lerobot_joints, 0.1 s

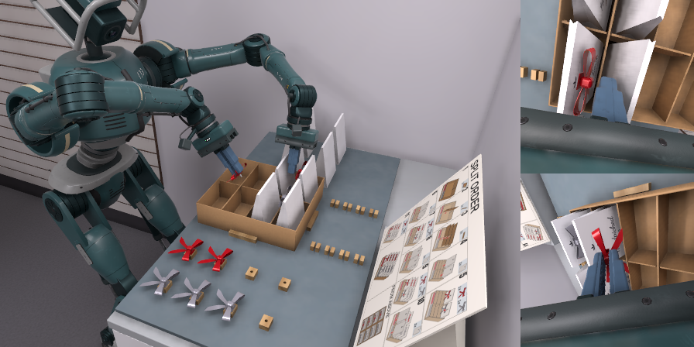R joints 120 12 -112 113 -108 67 9, 464 16 185, 61 7 -79, -78 -10 -61, 7. L joints 104 37 -110 79 -66 70 -46, 552 173 128, 4 -26 -97, -99 -13 0, 0. Torso joints 338. Base. Camera 971 -744 778, -41 72 -55, 86 50 1
{"right_j1.pos": 120.2, "right_j2.pos": 12.4, "right_j3.pos": -112.0, "right_j4.pos": 113.1, "right_j5.pos": -107.8, "right_j6.pos": 67.5, "right_j7.pos": 9.3, "right_grip.pos": 7, "left_j1.pos": 104.0, "left_j2.pos": 37.0, "left_j3.pos": -109.7, "left_j4.pos": 79.2, "left_j5.pos": -65.9, "left_j6.pos": 70.4, "left_j7.pos": -45.8, "left_grip.pos": 0, "t1.pos": 338.3, "forward.pos": 0.0, "left.pos": 0.0, "turn_left.pos": 0.0}

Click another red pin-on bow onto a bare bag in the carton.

{"right_j1.pos": 117.4, "right_j2.pos": -2.4, "right_j3.pos": -116.5, "right_j4.pos": 112.6, "right_j5.pos": -128.5, "right_j6.pos": 75.0, "right_j7.pos": 31.4, "right_grip.pos": 6, "left_j1.pos": 104.0, "left_j2.pos": 37.1, "left_j3.pos": -109.7, "left_j4.pos": 79.3, "left_j5.pos": -65.9, "left_j6.pos": 70.4, "left_j7.pos": -45.8, "left_grip.pos": 0, "t1.pos": 338.2, "forward.pos": 0.0, "left.pos": -0.1, "turn_left.pos": 0.0}
